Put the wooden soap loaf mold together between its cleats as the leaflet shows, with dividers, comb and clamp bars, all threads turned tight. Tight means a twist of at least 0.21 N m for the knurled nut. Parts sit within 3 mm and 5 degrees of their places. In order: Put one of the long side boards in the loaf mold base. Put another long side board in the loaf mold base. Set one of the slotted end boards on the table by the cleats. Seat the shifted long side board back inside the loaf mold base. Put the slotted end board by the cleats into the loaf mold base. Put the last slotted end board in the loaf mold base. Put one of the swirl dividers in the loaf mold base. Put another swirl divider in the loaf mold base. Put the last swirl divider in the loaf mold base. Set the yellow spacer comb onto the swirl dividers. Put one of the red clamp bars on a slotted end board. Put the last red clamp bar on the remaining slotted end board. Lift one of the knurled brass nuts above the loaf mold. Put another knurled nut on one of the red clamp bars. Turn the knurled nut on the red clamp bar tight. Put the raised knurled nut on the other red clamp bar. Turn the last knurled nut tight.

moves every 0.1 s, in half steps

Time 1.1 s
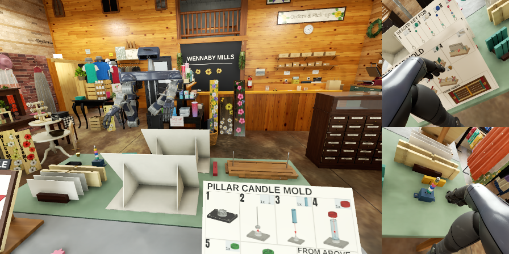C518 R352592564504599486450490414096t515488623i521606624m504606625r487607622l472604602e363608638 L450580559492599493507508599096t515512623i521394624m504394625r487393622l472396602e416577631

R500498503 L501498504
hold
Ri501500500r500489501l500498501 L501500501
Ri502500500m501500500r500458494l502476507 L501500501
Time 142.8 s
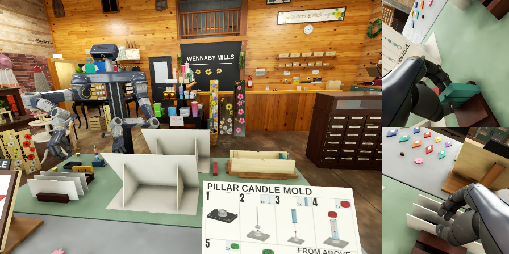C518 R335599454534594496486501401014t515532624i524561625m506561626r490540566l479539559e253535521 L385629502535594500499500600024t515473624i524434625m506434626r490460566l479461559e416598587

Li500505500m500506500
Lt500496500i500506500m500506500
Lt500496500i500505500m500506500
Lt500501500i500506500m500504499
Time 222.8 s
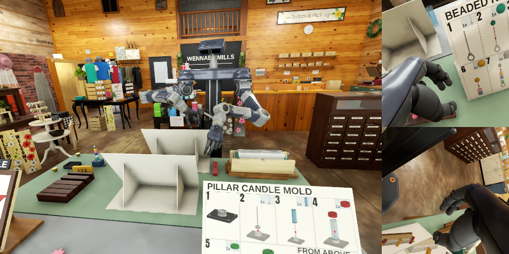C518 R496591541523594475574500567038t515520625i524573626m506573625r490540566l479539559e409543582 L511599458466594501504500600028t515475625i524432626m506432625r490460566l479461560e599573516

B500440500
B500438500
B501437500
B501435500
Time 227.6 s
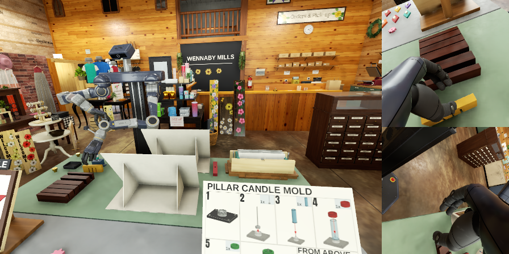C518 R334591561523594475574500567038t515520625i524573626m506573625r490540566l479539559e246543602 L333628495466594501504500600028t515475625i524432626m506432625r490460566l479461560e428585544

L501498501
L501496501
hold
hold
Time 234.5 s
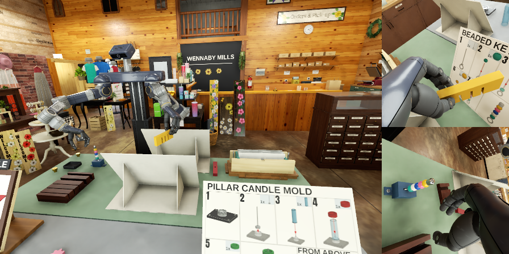C518 R326604496523594474574500567038t515520625i524573626m506573625r490540566l479539559e268547559 L468575467482594470414500552011t515467624i525441626m507440626r490458556l478458551e478570560

Lt503488496m499506497r500499500
L498498504
hold
hold
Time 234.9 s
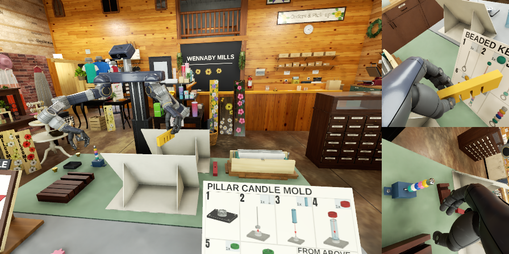C518 R326603496523594474574500567038t515520625i524573626m506573625r490540566l479539559e268547559 L469575467483594469414501551011t516467624i525441626m506441625r490457556l478458551e478569560

hold
L497500503
R497498503
hold
L497498503
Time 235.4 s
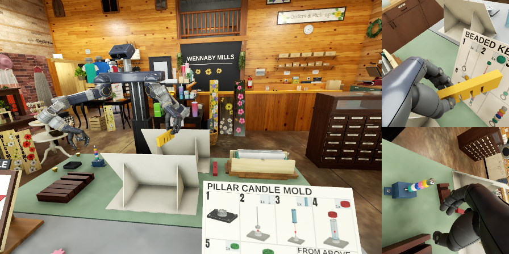C518 R326603496523594474574500567038t515520625i524573626m506573625r490540566l479539559e268547559 L469575467483594469414501551011t516467624i525441626m506441625r490457556l478458551e478569560

hold
hold
B501502502
B504510509
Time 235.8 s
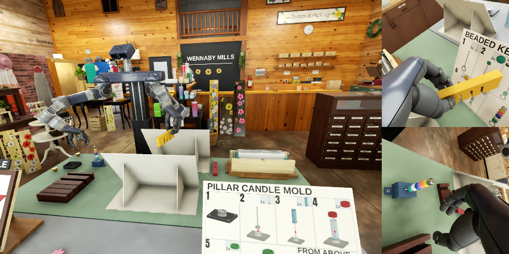C518 R326603496523594474574500567038t515520625i524573626m506573625r490540566l479539559e269547558 L469575467483594469414501551011t516467624i525441626m506441625r490457556l478458551e478569560

Lt501488497m500504498 B508521518
B512531527
B515541536
B517549543
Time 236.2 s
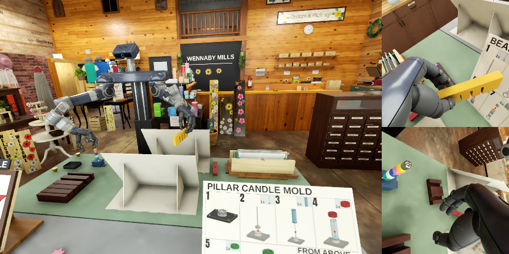C518 R348603487525594476568500573038t515520625i524573626m506573625r490540566l479539559e286547544 L493575469486594468410501543011t515467625i525441626m506440625r490457556l478458551e495569562

B519555548
B520559551
B521561553
B521560553
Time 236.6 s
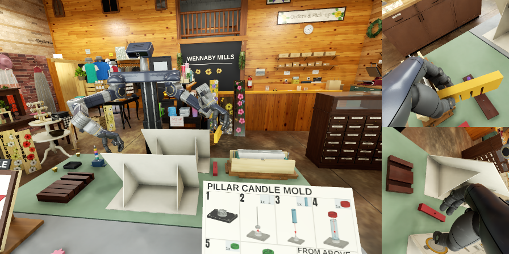C518 R395603473528594481556500583038t515520625i524573626m506573625r490540566l479539559e324547520 L540575478490594466404501529011t515467625i525441626m506440625r490457556l478458551e528569570

B520557551
B518553547
B516547541
B514539534
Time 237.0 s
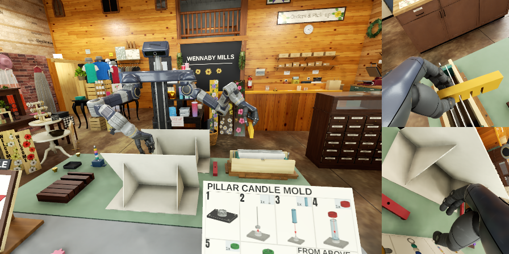C518 R440603467530594485543500590038t515520625i524573626m506573625r490540566l479539559e362547503 L583575493495594465401500515011t515467625i525441626m506440625r490457556l478458551e556570582

B511529526
B507519517
B503508507
Lt502488497i498508497m500504499
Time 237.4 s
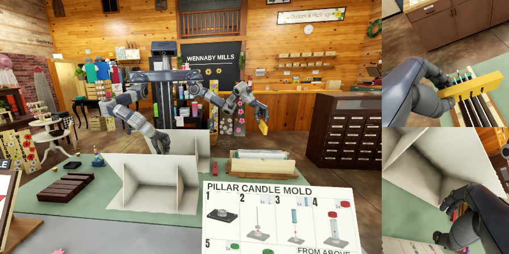C518 R457603467531594486538501592038t515520625i524573626m506573625r490540566l479539559e377547499 L599575500497594465400500509011t515467625i525441626m506440625r490457556l478458551e567569588

hold
hold
hold
hold
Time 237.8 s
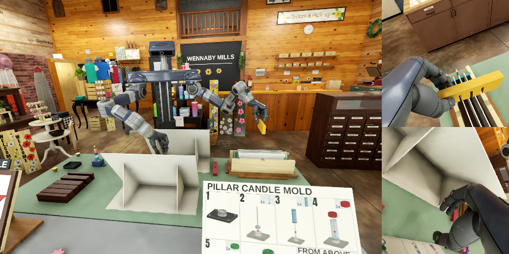C518 R455603466532594486539500592038t515520625i524573626m506573625r490540566l479539559e377547498 L597575500497594465400501510011t515467625i524441626m507440625r490457556l478458551e567569587

hold
hold
hold
hold
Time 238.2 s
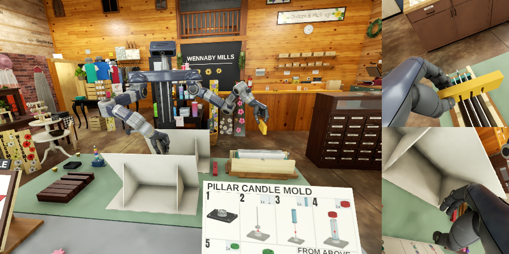C518 R456603466532594486539500592038t515520625i524573626m506573625r490540566l479539559e377547498 L598575500497594465400501510011t515467625i524441626m507440625r490457556l478458551e567569588

L497516503
L499540501499500501500
L500564500496500501500
L501578501496500501500e474544522
